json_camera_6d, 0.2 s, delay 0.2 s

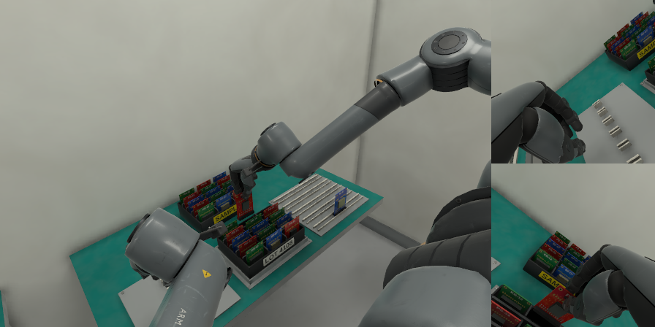R -5 81 821, 3 84 54, -65 -40 65, 0, tips 16 41 123, 24 54 124, 6 53 124, -13 42 57. L -155 211 581, 4 82 57, 63 42 -65, 10, tips 16 -34 123, 25 -60 124, 6 -60 124, -13 -40 67. Camera 643, -9 -85 -52
{"right": {"position": [-0.005, 0.081, 0.821], "rotation": [-0.760, 0.370, -0.534, -0.649, -0.397, 0.648], "gripper": 0.000, "thumb": [0.016, 0.041, 0.123], "index": [0.024, 0.054, 0.124], "middle": [0.006, 0.053, 0.124], "ring": [-0.013, 0.042, 0.057]}, "left": {"position": [-0.155, 0.211, 0.581], "rotation": [0.774, -0.381, 0.505, 0.632, 0.420, -0.651], "gripper": 0.010, "thumb": [0.016, -0.034, 0.123], "index": [0.025, -0.060, 0.124], "middle": [0.006, -0.060, 0.124], "ring": [-0.013, -0.040, 0.067]}}

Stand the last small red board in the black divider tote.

{"right": {"position": [-0.002, 0.094, 0.828], "rotation": [-0.754, 0.400, -0.521, -0.653, -0.374, 0.658], "gripper": 0.000, "thumb": [0.019, 0.058, 0.116], "index": [0.023, 0.044, 0.120], "middle": [0.006, 0.046, 0.121], "ring": [-0.013, 0.041, 0.058]}, "left": {"position": [-0.155, 0.211, 0.581], "rotation": [0.775, -0.380, 0.505, 0.631, 0.421, -0.652], "gripper": 0.009, "thumb": [0.016, -0.034, 0.123], "index": [0.025, -0.060, 0.124], "middle": [0.006, -0.059, 0.124], "ring": [-0.013, -0.040, 0.067]}}
